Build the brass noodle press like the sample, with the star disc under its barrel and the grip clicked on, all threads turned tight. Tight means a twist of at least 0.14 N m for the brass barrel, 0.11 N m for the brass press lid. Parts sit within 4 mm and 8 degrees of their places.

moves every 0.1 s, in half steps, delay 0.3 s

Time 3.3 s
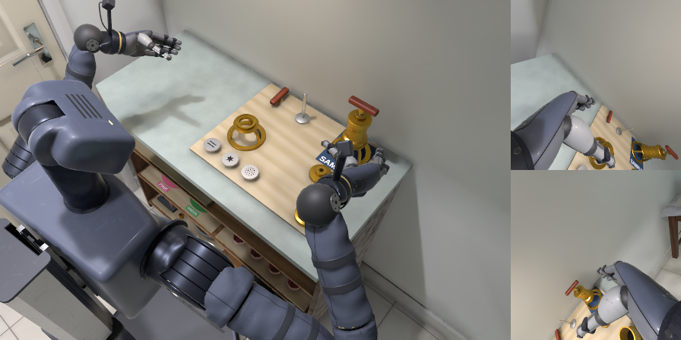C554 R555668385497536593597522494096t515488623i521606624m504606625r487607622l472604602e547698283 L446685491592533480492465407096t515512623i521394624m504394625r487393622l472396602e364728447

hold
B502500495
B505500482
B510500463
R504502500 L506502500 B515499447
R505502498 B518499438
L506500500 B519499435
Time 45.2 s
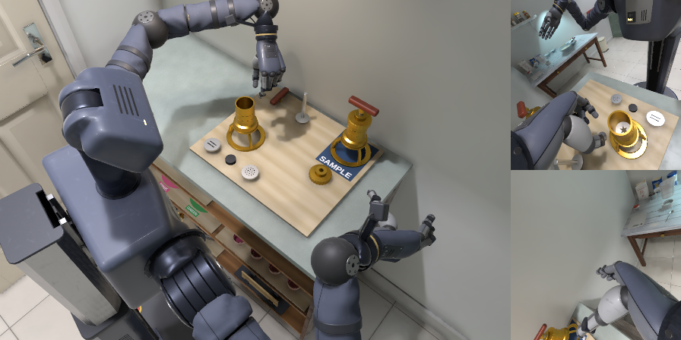C554 R572668349528536589590522463096t515488623i521606624m504606625r487607622l472604602e532698256 L506705471479597492467500594017t515476624i516430624m506456573r490460565l479461559e436663484

L525502513491466511500e513498495
L525502513491466511500
L525504513491466511500
L526504515490466509500
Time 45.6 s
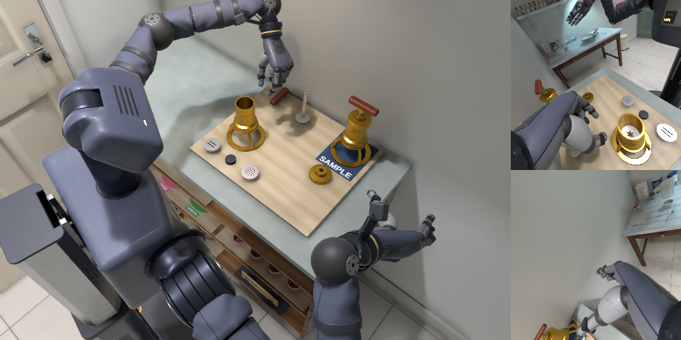C554 R572668349528536589590522463096t515488623i521606624m504606625r487607622l472604602e532698256 L512705474473595482444500583017t515476624i516431625m506457574r490460566l479461559e439664482

L526504515490466509500
L525506513490466509500
L523506512488466508500
L522506514487466505500e496524505
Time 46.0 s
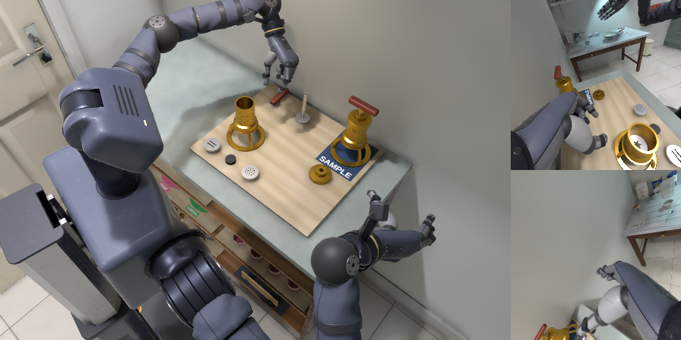C554 R572668349528536589590522463096t515488623i521606624m504606625r487607622l472604602e532698256 L518706477472590466423500563022t515479625i515428626m506457574r490460566l479461559e442665482

L522508514487464505500e491530507
L522508514487464505500e491522507
L521508513488466504500e486518507
L521506513486466503500e486512507
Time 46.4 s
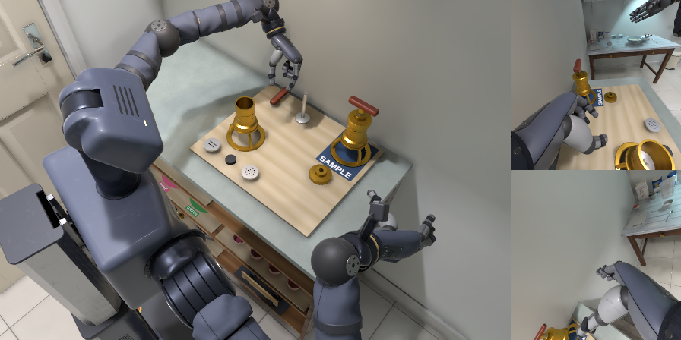C554 R572668349528536589590522463096t515488623i521606624m504606625r487607622l472604602e532698256 L524707479478585451409500542022t515479625i515428626m506457574r490460566l479461559e443669482

L521508513486466503500
L521510511487466501500
L521512511487466501500e476522510
L521510513485464500500e475526507
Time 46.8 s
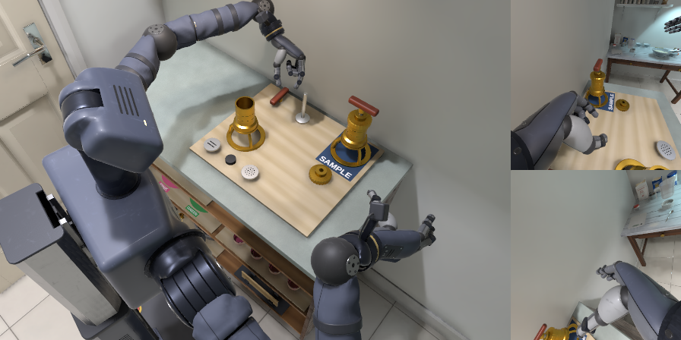C554 R572668349528536589590522463096t515488623i521606624m504606625r487607622l472604602e532698256 L529708481490578439401500517022t515479625i515428626m506457574r490460566l479461559e440673483

L520510510486464498500
L520510510486466496500
L518514510486466496500
L518514510486466496500
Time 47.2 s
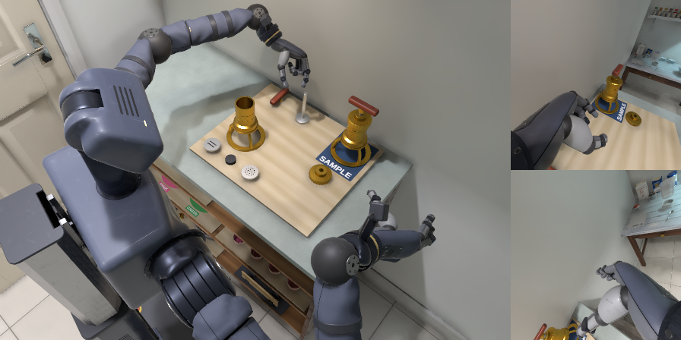C554 R572667349528536589590522463096t515488623i521606624m504606625r487607622l472604602e532698256 L534710483506571430400500491022t515479625i515428626m506457574r490460566l479461559e436677485

L516516509487466495500
L517518507487466495500
L515522506489472495500
L513524505493482497500
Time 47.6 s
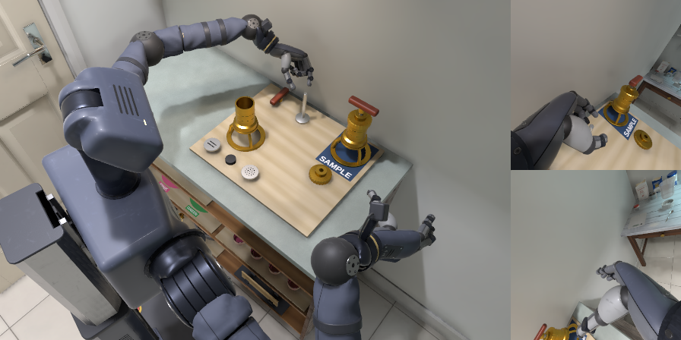C554 R572668349528536589590522463096t515488623i521606624m504606625r487607622l472604602e532698256 L539712485526563427406500467022t515479625i515428626m506457574r490460566l479461559e430680486

L507522503496490498500
hold
L500502500
hold
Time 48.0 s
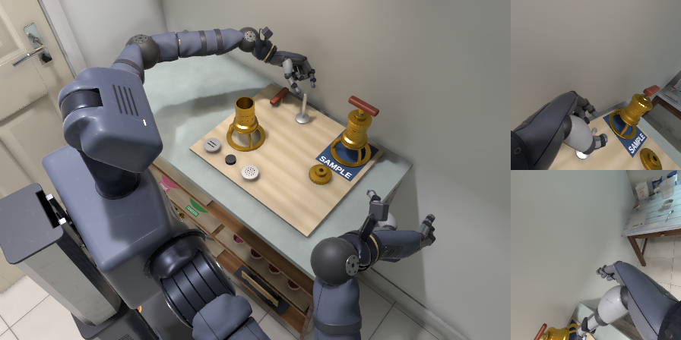C554 R572667349528536589590522463096t515488623i521606624m504606625r487607622l472604602e532698256 L542716487540558429413500451022t515479625i515428626m506457574r490460566l479461559e426683486

Lt500497500i500502500
L500508500t500493500i500506500e500494500
L500520500t500497500i500503500
L500526500t500489498i501510498m500500499r500500499l500500499
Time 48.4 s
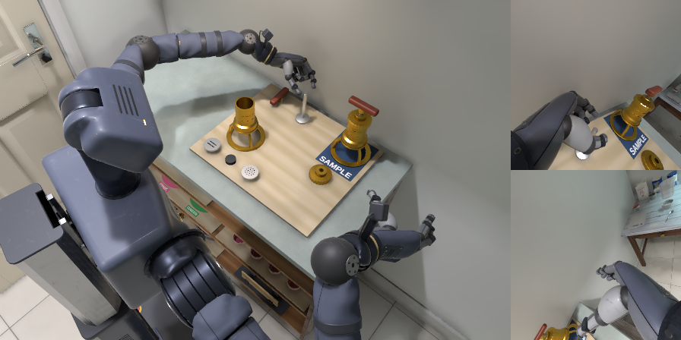C554 R572667349528536589590522463096t515488623i521606624m504606625r487607622l472604602e532698256 L543718487541557429414500450022t515479625i515428626m506457574r490460566l479461559e426684486

L500528500t500498499i500503499m500500499r500500499l501500500
L500522500t500492498i500509498m500500498r500500498l500500499
L500516500t500503501i499498501m500500501r500500501l500500501
L500510500i499497501r500500501
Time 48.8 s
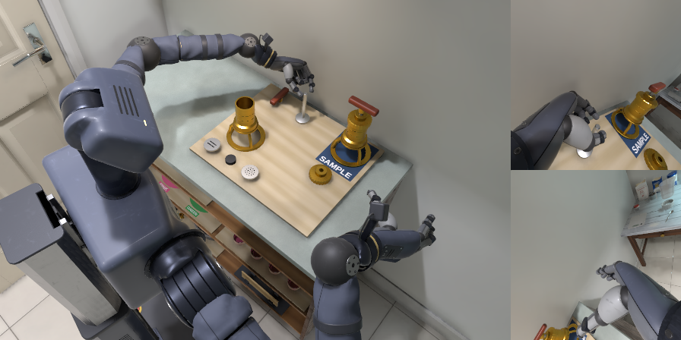C554 R572668349528536589590522463096t515488623i521606624m504606625r487607622l472604602e532698256 L543721487541557429414500450012t515473624i516434625m506457574r490460566l478461559e426685486

hold
hold
Lt500498500i500501500
Lt500494500i501505500
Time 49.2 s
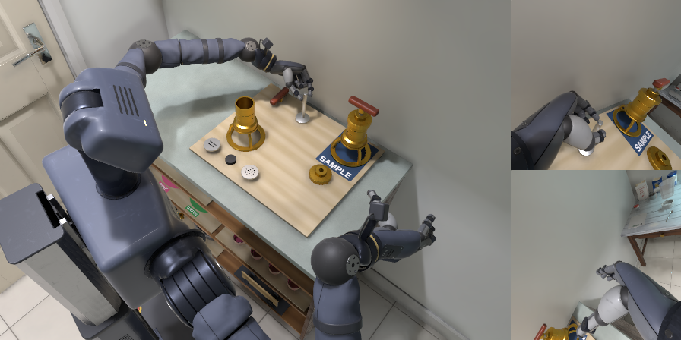C554 R572668349528536589590522463096t515488623i521606624m504606625r487607622l472604602e532698256 L543725487541557429414500450009t515471624i515436625m506457574r490460566l478461560e427687486

hold
Lt499494500i500505500
Lt499495500i500505500
Lt500500499i500505500
Lt500498499i500501499
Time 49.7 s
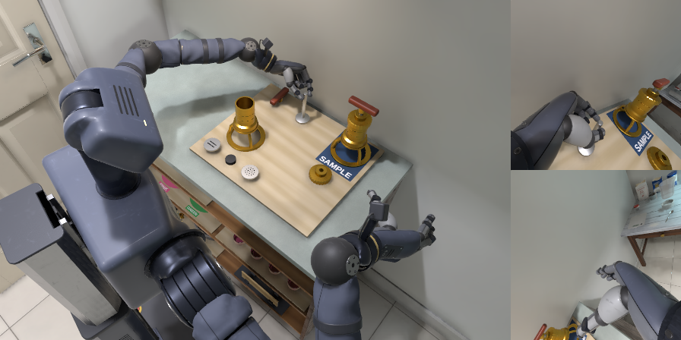C554 R572668349528536589590522463096t515488623i521606624m504606625r487607622l472604602e532698256 L543725487541557429414500450005t515467625i516438625m506457575r490460566l478461560e427687486

L500500500t501493498i501505498m500500499r500500499l501500499
Lt501488497i501508497m500500497r500500497l501500497
Lt501486496i502510497
Lt501488496i502511496m500500497r500500497l501500497
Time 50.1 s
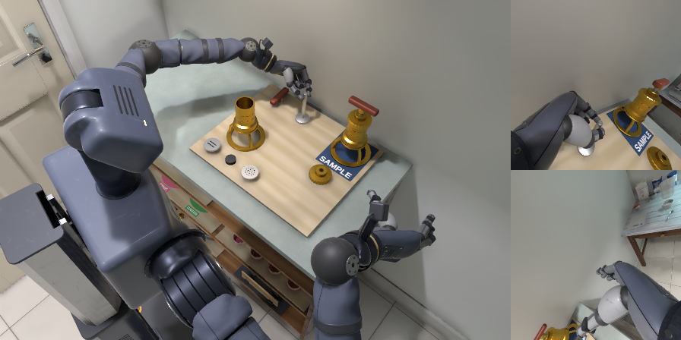C554 R572668349528536589590522463096t515488623i521606624m504606625r487607622l472604602e532698256 L543725487541557429414500450002t515467625i516442626m506457575r490460566l478461560e427687486

L500498500m500500497r500500497
L500496500m500500497r500500497l500500498
L500490500m500500497r500500497l500500498
L500486500
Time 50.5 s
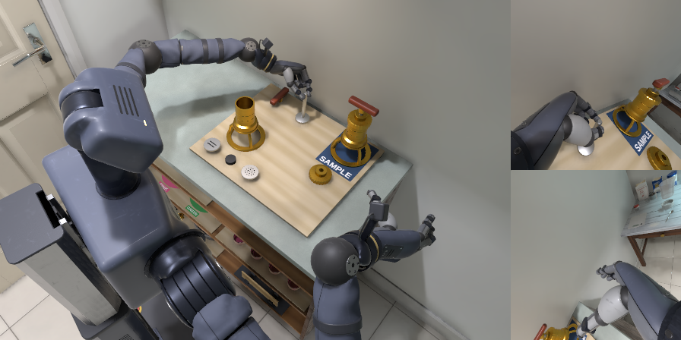C554 R572668349528536589590522463096t515488623i521606624m504606625r487607622l472604602e532698256 L543725487541557429414500450000t515463624i516442625m506456571r490460562l479461556e427687486

L496478498m500500497r500499497l500499498
L493468497
L489450495m500500497l500499498
L482436492
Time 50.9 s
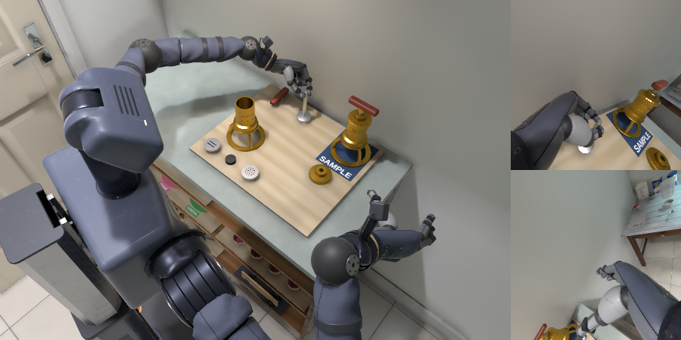C554 R572668349528536589590522463096t515488623i521606624m504606625r487607622l472604602e532698256 L543723487541557429414500450000t514463624i516442625m506456568r490460559l479460554e426686486

L472428488t503489497m500499497r499499499
L462424486e456454507
L453422482r500499499l500499499e446454504
L444424479e441462501
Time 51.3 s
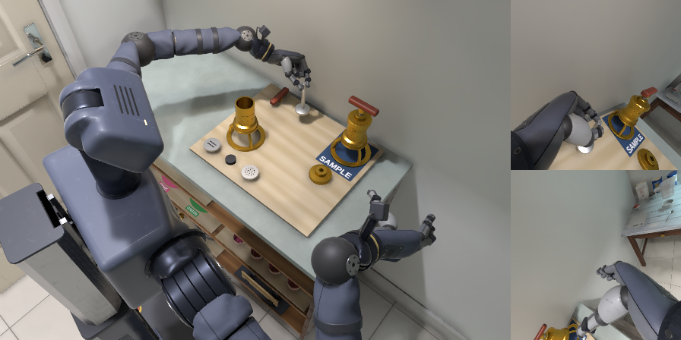C554 R572668349528536589590522463096t515488623i521606624m504606625r487607622l472604602e532698256 L540712486541557429414500450000t514463624i516442625m507456565r490459557l479459552e423681487

L438432476e438466498
L433436474500502500500r499498499
L429442472
L425448471
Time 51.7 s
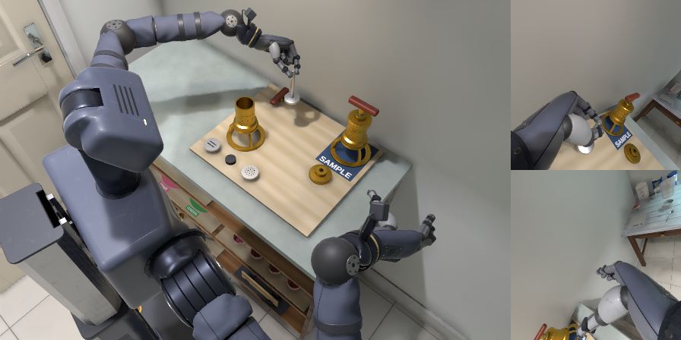C554 R572668349528536589590522463096t515488623i521606624m504606625r487607622l472604602e532698256 L530697482542557429414500449000t515464624i516442625m507455563r490458556l478458551e412672488

L424458470
L424468470
L429484472
L438498476
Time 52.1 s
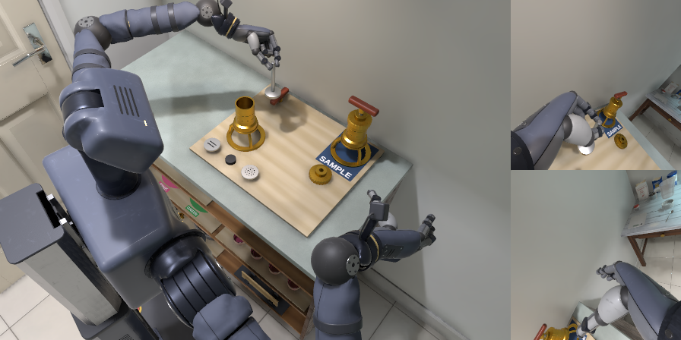C554 R572668349528536589590522463096t515488623i521606624m504606625r487607622l472604602e532698256 L514685476541557429414500450000t515464624i516442625m507455563r490457556l478458551e396668486

L453506482
L466512488
L480514491
L491512496
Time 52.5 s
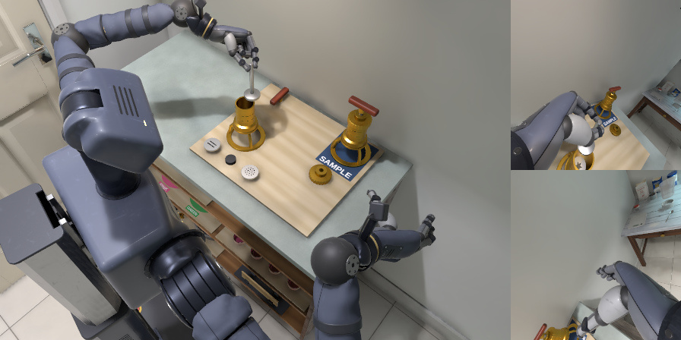C554 R572667349528536589590522463096t515488623i521606624m504606625r487607622l472604602e532698256 L500682470541557429414500450000t515464624i516442625m507455563r489457556l478458551e382670482

L496508498
L500504500
hold
hold
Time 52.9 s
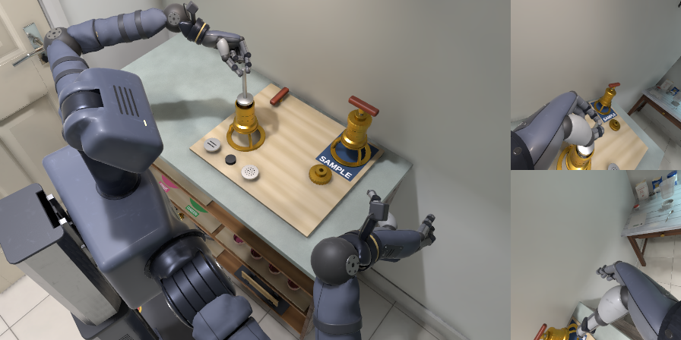C554 R572668349528536589590522463096t515488623i521606624m504606625r487607622l472604602e532698256 L496685469541557429413500450000t515464624i516442625m507455563r489457556l478458551e377672480

hold
L499502497
L499508497
L499512497
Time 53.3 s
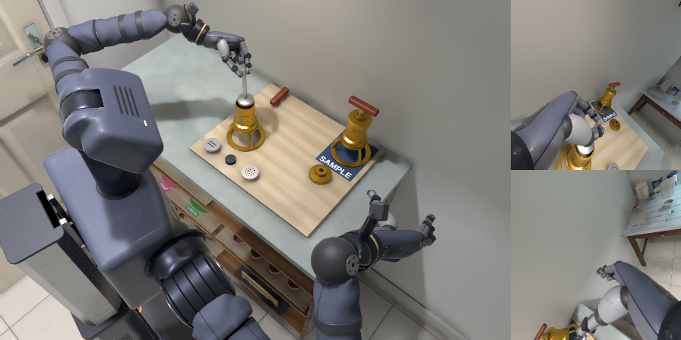C554 R572668349528536589590522463096t515488623i521606624m504606625r487607622l472604602e532698256 L496686469541557429413500450000t515464624i516442625m507455563r489457556l478458551e377672480

L498512499
L498514499
L500518500
L500532500
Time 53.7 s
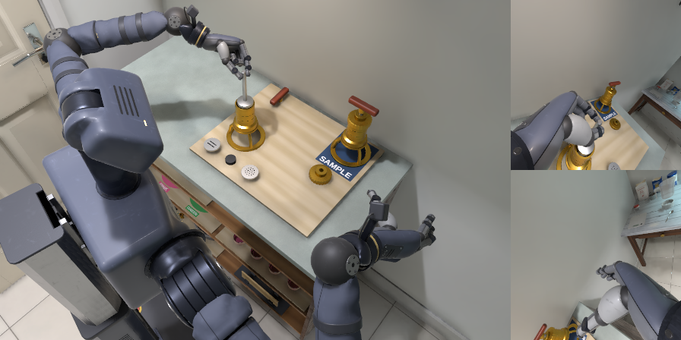C554 R572668349528536589590522463096t515488623i521606624m504606625r487607622l472604602e532698256 L496687468541557429413500450000t515464624i516442625m507455563r489457556l478458551e376673480

L500546500
L500554500
L500552500
L500544500
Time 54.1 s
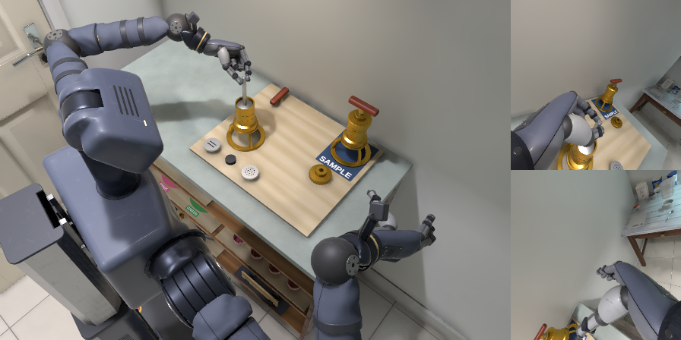C554 R572668349528536589590522463096t515488623i521606624m504606625r487607622l472604602e532698256 L496693468541557429413500450000t515464624i516442625m507455563r489457556l478458551e376673479

L500536500
L498526499
L498516499
L500506500
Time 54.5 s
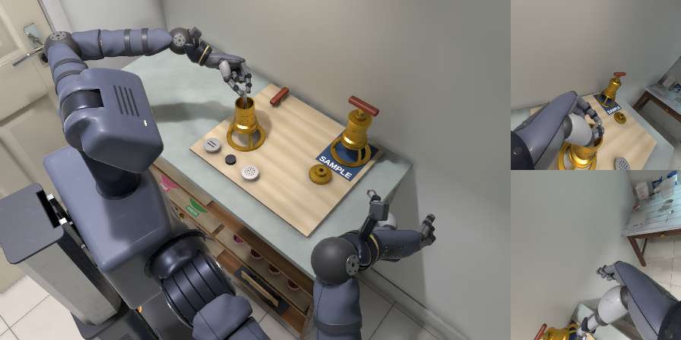C554 R572668349528536589590522463096t515488623i521606624m504606625r487607622l472604602e532698256 L496704468541557429413500450000t515464624i516442625m507455563r489457556l478458551e376675479

hold
hold
Lt502492497i501508497
L500498500t500497499i500503499
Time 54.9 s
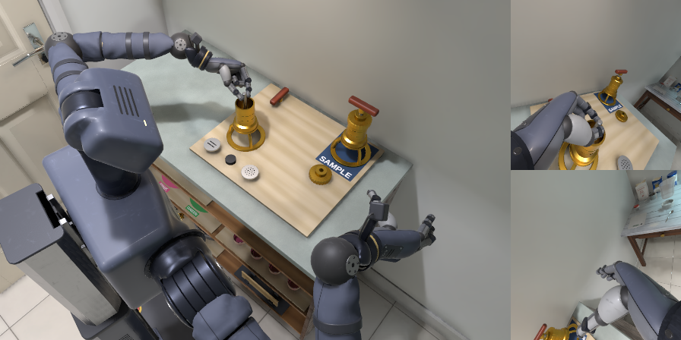C554 R572667349528536589590522463096t515488623i521606624m504606625r487607622l472604602e532698256 L496707468541557429413500450000t515464624i516442625m507455563r489457556l478458551e376676479

L498496499t500501500i500499500
L498492499t500502500i500498500
L500478500t500503500i500497500
L501462498t500504500i499496500e501488498
L507454494504496502500t500512500i499488500m500501505r500502504l500502504
L514458488508492506500t500519500i499481500m500501504l500501503
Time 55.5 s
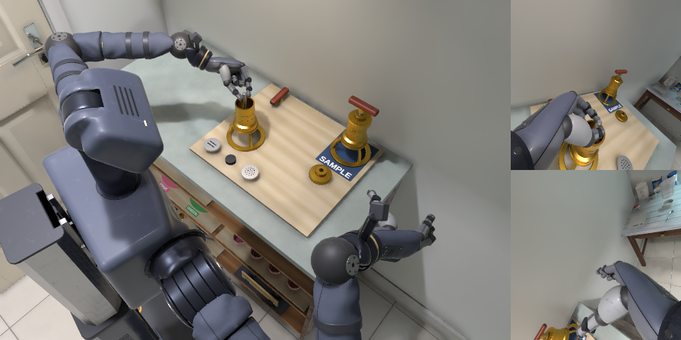C554 R572668349528536589590522463096t515488623i521606624m504606625r487607622l472604602e532698256 L496706468541557429413500450003t515465624i516440625m507455563r489457556l478458551e376676479

L533476473513486510500t500524500i500476500m500501507r500502506l501502505
L555492458518480514500t500519500m500500506l501500503e552472520
L565506449520476515500m500500506r500500504l500500503
L569514449522474516500i500497500l500500502
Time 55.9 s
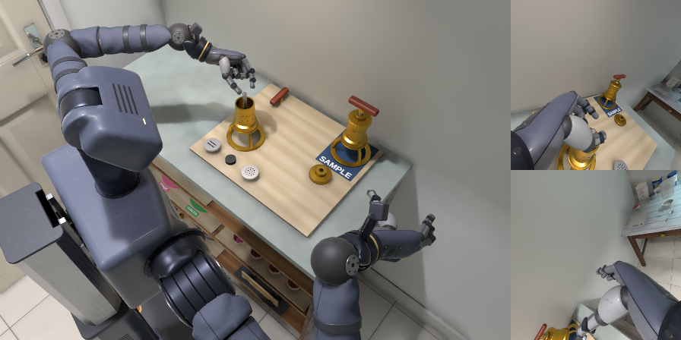C554 R572667349528536589590522463096t515488623i521606624m504606625r487607622l472604602e532699256 L497698467542560432415500448020t515477625i515428625m507456566r490459559l478460554e376673480

L568522451521474517500r500500502
L568524452520474519500r500500502l501500501
L566528452518474519500l501500501
L566530452518472519500m500500501r500501501e645458489
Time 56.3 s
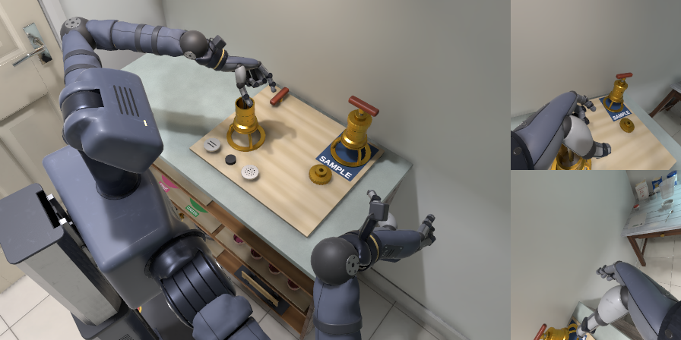C554 R572668349528536589590522463096t515488623i521606624m504606625r487607622l472604602e532698256 L510699458544573448424499435047t515496625i515411625m507456573r490459564l478460558e391666485

L566534452517472520500
L566536452517474522500l500501501
L563542453516476524500
L562544455513474525500e637486436
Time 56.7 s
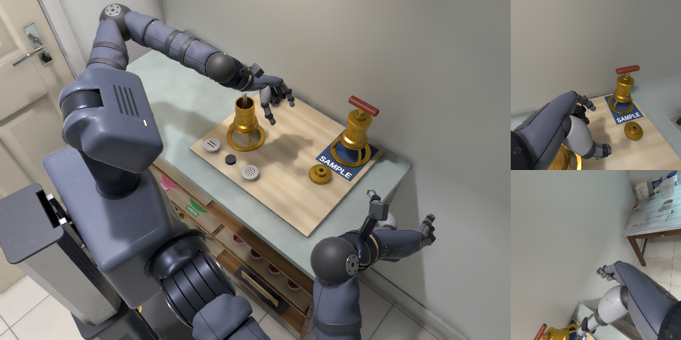C554 R572668350528536589590522463096t515488623i521606624m504606625r487607622l472604602e532698256 L524706448541585467438500422048t515496625i515410625m507456574r490459566l479460559e420658486

L560550456511474524500e629492424
L557552457511476524500e619508418
L553558462511476526500
L547562466511476526500
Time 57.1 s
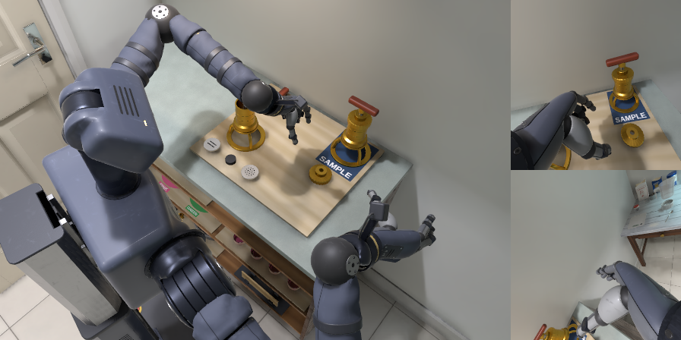C554 R572668349528536589590522463096t515488623i521606624m504606625r487607622l472604602e532698256 L536713440531593483452500413048t515496625i515410625m507456574r490460566l478461560e451654475

L539566473509476525500
L531564478506478522500
L519554486503484514500e537562459
L509542495501492507500e519556482
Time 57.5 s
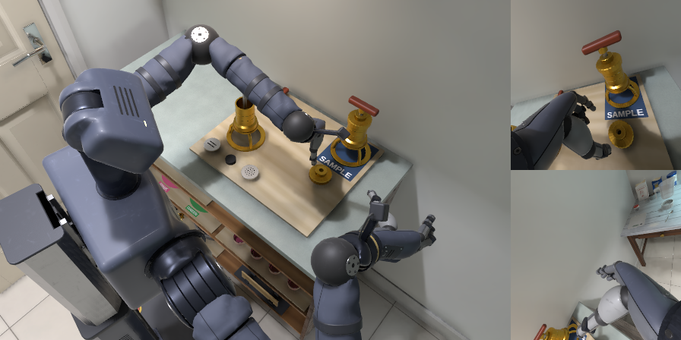C554 R572668349528536589590522463096t515488623i521606624m504606625r487607622l472604602e532698256 L548727431512599496471500404048t515496625i515410625m507456575r490460566l478461560e474658457

L502524501e506536496
Le503512499
L499500502500500500500
L500498500
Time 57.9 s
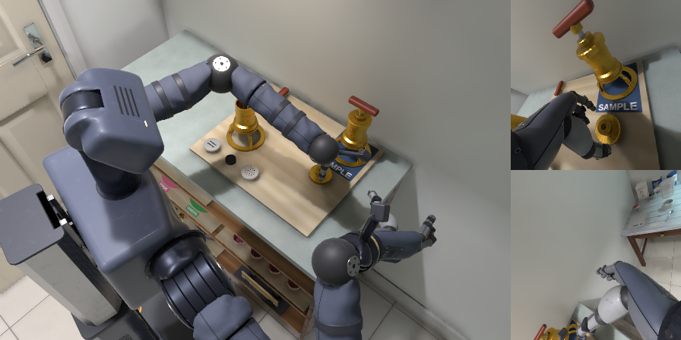C554 R572668349528536589590522463096t515488623i521606624m504606625r487607622l472604602e532698256 L553738428501600500482500402048t515496625i515410625m507456575r490460566l478461560e483670447

hold
hold
hold
hold
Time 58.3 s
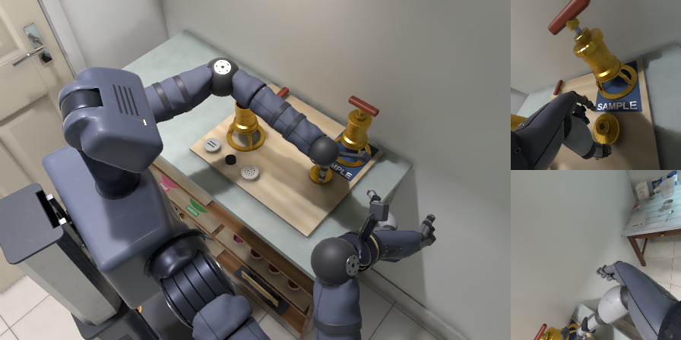C554 R572668349528536589590522463096t515488623i521606624m504606625r487607622l472604602e532699256 L553740428500600500483500401048t515496625i515410625m507456575r490460566l478461560e483672447

L499498502
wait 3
Li500499500
Lt500504500i502495500m499499511
Lt500509500i505491500m498486535
Lt500513499i506490500m499463546
Lt500512498i506490498m501443535
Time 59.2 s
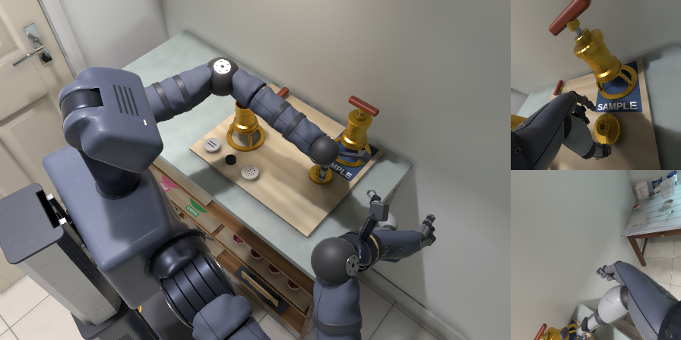C554 R572668349528536589590522463096t515488623i521606624m504606625r487607622l472604602e532699256 L553740428500600500483500401048t515496625i515410625m507456575r490460566l478461560e483672447

Li504493499m502453515
Lt500503499m501473502
hold
hold
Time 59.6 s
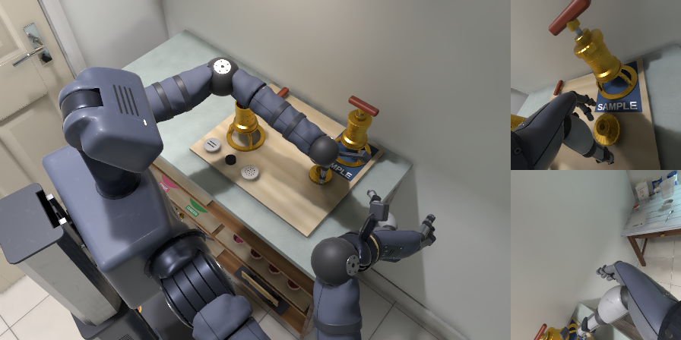C554 R572668349528536589590522463096t515488623i521606624m504606625r487607622l472604602e532699256 L553740428500600500483500401085t515509624i521398625m505421623r490460566l478461560e483672447

L498516499t500492502i500506502m500503500e498522504
L498530499t500490502i500509502m500511500e499540502
L500534500t500491501i500507501e500544500
L500530500i500504500m500504500e497540501
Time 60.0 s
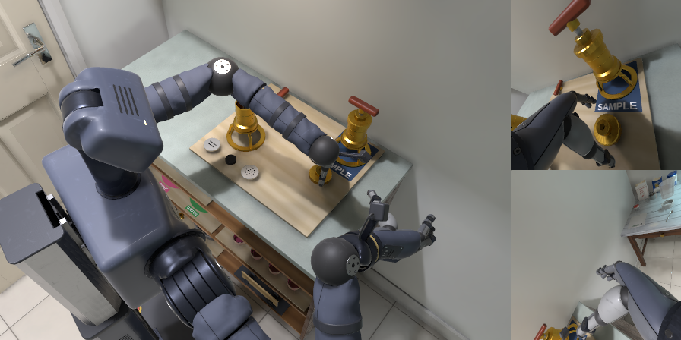C554 R572668349528536589590522463096t515488623i521606624m504606625r487607622l472604602e532699256 L553740428500600500483500401096t515512623i524394624m506394626r490460566l478461560e483672447

L500524500i500503500m500501500e497536501
L500516500t500496501i500501500m500503500l501500499e498530499
Lt500501500i500501500m500501500l501500500
L500502500t500501500
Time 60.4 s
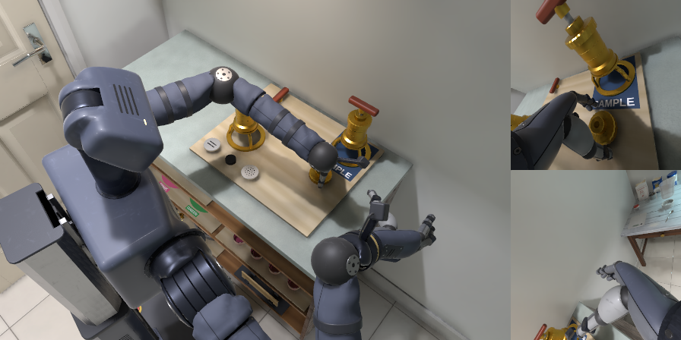C554 R572668349528536589590522463096t515488623i521606624m504606625r487607622l472604602e532699256 L553746428500600500483500401083t515502624i523403626m506404626r490460566l478461560e483680448

hold
hold
Lt500497500i500502500m500504500
Lt500489500i500510500m500512500
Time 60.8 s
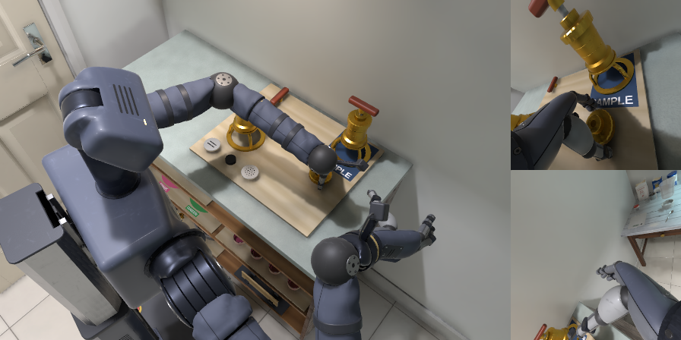C554 R572668349528536589590522463096t515488623i521606624m504606625r487607622l472604602e532699256 L553748428500600500483500401081t515501625i523405626m506405626r490460566l479461560e483684447

Lt500489500
Lt500490500i500509500m500505500
Lt500497500i500498500m500502499
Lt501483499i500504500m500509498r500499498l500499498
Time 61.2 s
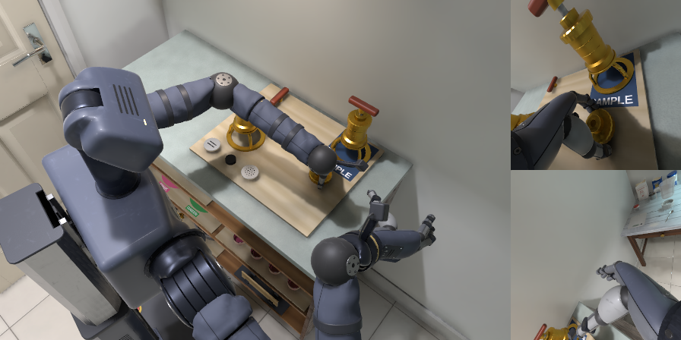C554 R572668349528536589590522463096t515488623i521606624m504606625r487607622l472604602e532699256 L553749428500600500483500401073t515497625i523409626m506410626r490460566l479461560e483684448

Lt502470496i499511500m500515497r500500497l501500497
Lt502468495i499514500m500517497l501500497
Lt502466493i499517498m500521495r500500497l501500497
L500496500r500500497
L500492500t501466493r500500497l500500498
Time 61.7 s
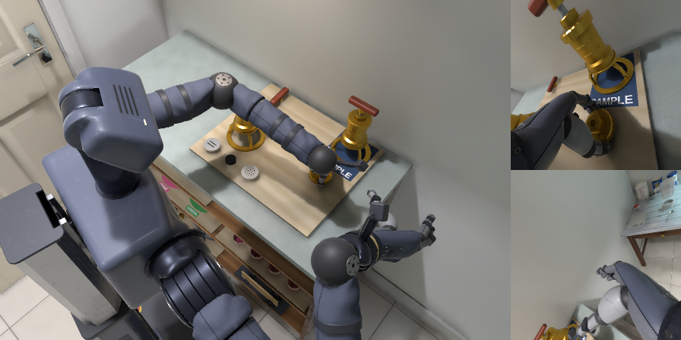C554 R572668349528536589590522463096t515488623i521606624m504606625r487607622l472604602e532699256 L553749428500600500483500401062t515491625i524414626m506414625r490460565l479461558e483684448

L498478499500498500500t501467493i499515498m500520496r500499497l500500498
L497464501500492500500t501469494i499513499m500519497l500500498
L491446507500484500500t501472495i499512499m500517497r500499497l500499498
L482430512500474500500t500475497i498510500m500515498r500499498
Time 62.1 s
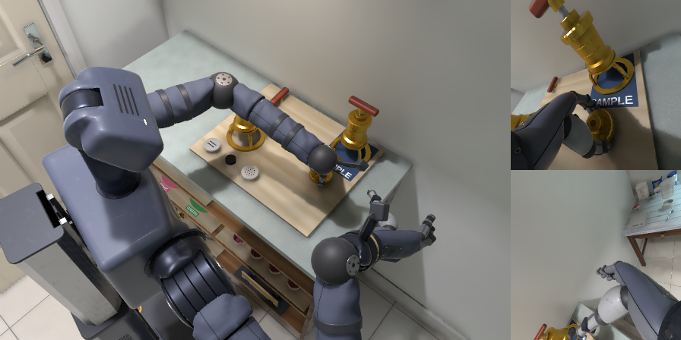C554 R572668349528536589590522463096t515488623i521606624m504606625r487607622l472604602e532699256 L553748428500600500483500401061t516491625i524415626m506415625r490460560l479461554e483684448

Re502500501 L472420521500468500500t500478498i499508500m500513498r500499498l500499499e495448511
L461420527502466501500t500480498r500499499l500499499e489424515
L454422533502464501500i499508500r500499499l500499499e479410519
L448428537500462500500t501476497i499509499m499515497r499499499l500499499e475408518
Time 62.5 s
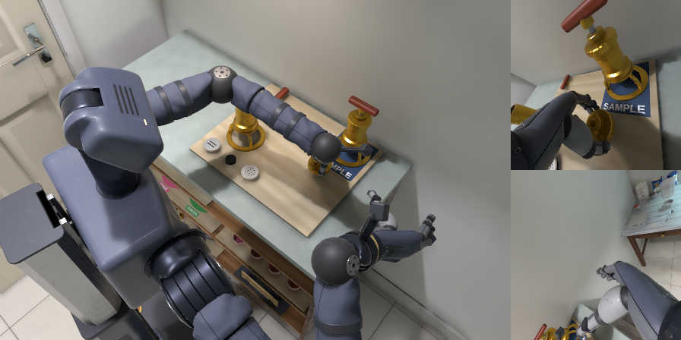C554 R572668349528536589590522463096t515488623i521606624m504606625r487607622l472604602e532699256 L550736430500600500497500400061t515491625i524415626m507414626r490459557l479460552e483679448

L443432539500462500500t501473496i499511499m499516497r499499499e469410517
L439436542499464502500t501472496i499512499m500517497e461410516
L438440544499464502500r500499500e457410510
L436442545499462502500i499511499e452412506
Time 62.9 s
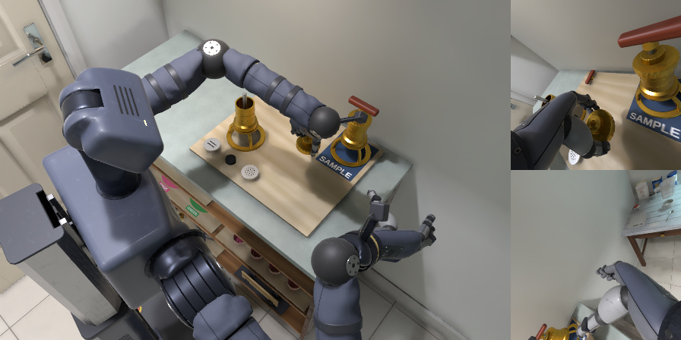C554 R572668349528536589590522463096t515488623i521606624m504606625r487607622l472604602e532699256 L540720437501600500524500403061t515491625i524415626m506415625r490458556l478458551e479662452

L433446546500462500500t501473496m500516497e450426511
L432448548500464500500e448448521
L432454549499464502500e445448516
L431458551499464502500e442440504
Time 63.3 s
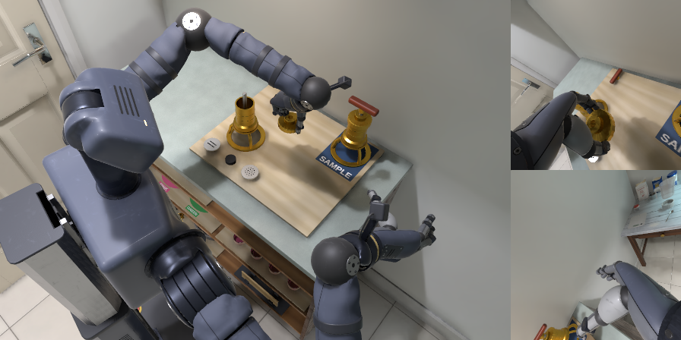C554 R572668349528536589590522463096t515488623i521606624m504606625r487607622l472604602e532699256 L529709445500600500546500411061t515491625i524416625m506415625r490457556l478458551e470643455

L429462550500462500500t501474496i498510499m500515497e440452509
L427468550500464500500e440476525
L430484549499466502500t501475496e446492531
L438500545499470502500t501475497i499510500
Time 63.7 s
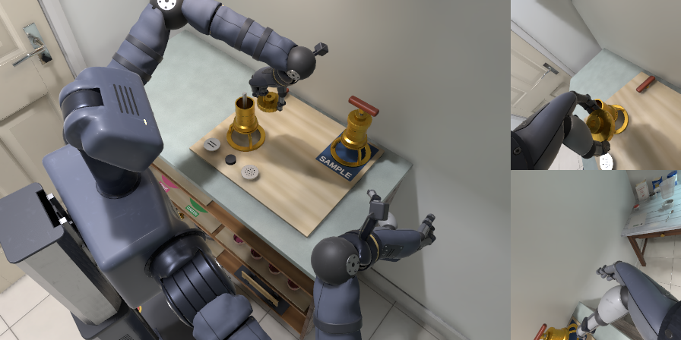C554 R572668350528536589590522463096t515488623i521606624m504606625r487607622l472604602e532699256 L512698457500600500571500429061t515491625i524416625m506415625r490457556l478458551e458631458

L457516530502480501500t501476497
L479524515502490501500
L492518503
hold
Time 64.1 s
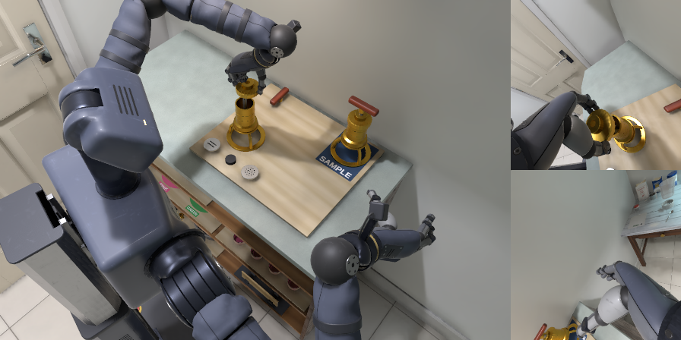C554 R572667350528536589590522463096t515488623i521606624m504606625r487607622l472604602e532699256 L498696467500600500585499448061t515491624i524415625m506415625r490457556l478458551e445628464

hold
hold
L502508501
L503518503
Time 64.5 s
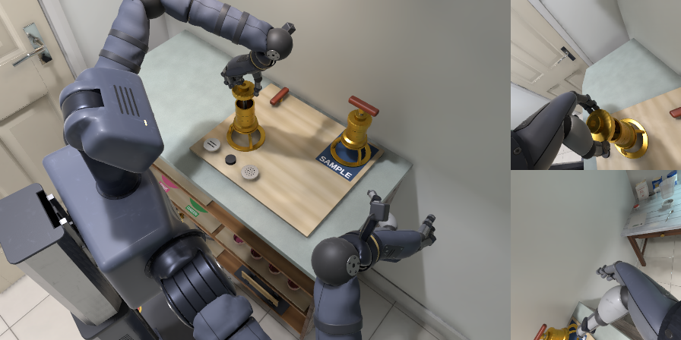C554 R572668349528536589590522463096t515488623i521606624m504606625r487607622l472604602e532699256 L496699467500600500587500450061t515491624i524415626m506415625r490457556l478458551e444629466

L503522503
L500522500
L498526499
L498528499
